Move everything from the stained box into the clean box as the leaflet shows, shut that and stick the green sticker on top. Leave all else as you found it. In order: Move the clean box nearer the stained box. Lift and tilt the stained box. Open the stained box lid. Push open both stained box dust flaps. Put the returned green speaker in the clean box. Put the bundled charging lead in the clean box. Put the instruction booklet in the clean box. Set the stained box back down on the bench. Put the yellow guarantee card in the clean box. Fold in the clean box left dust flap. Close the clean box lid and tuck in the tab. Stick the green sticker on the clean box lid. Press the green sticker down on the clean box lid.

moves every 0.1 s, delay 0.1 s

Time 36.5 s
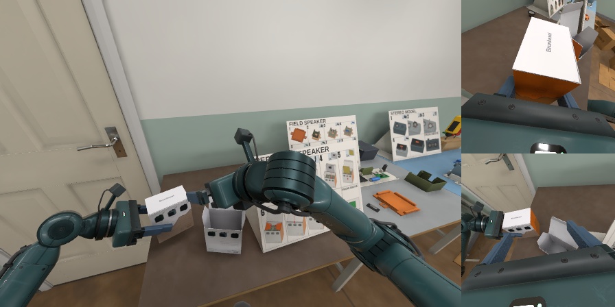C531 R484567321446562557577509563110e572580297 L453600326573550546554500416065e395605235

R445507489497507490500e447439521 L500499500501500499500
R465505492498505494500e467457511
R486502497499502498500e488478504
Re499493501
hold
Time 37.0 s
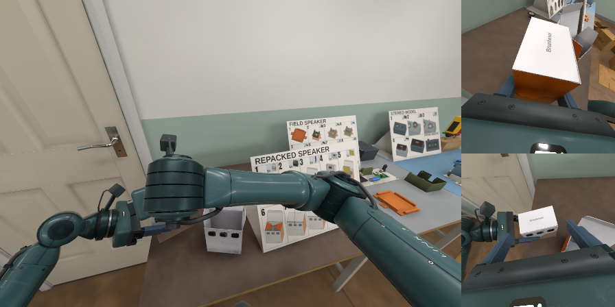C531 R463570317462570560584499554110e551556306 L453600326573550547554500416065e396606235

hold
hold
hold
hold
R494510507
R489520513500499500500
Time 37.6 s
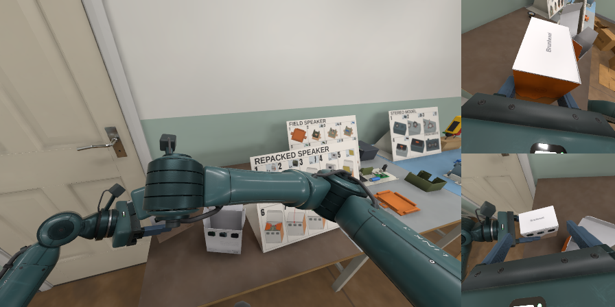C531 R462570317462571560584500554110e551556306 L453600326573550547554500416065e396605235

R487523515
R489520513500499500500
R493519508
R496517505
R498511502
